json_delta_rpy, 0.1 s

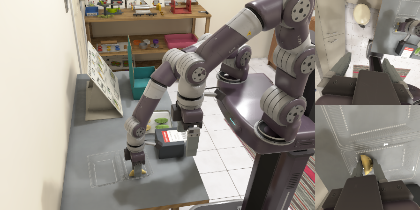R 504 26 16, 1 0 -100, 11 -99 0, 33. L 376 249 353, 0 0 -100, 0 -100 0, 94. Base. Camera 566 853 888, -14 -82 -56, -99 16 1

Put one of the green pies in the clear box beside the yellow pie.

{"right": {"position": {"x": 0.0, "y": 0.0, "z": 3.0}}}
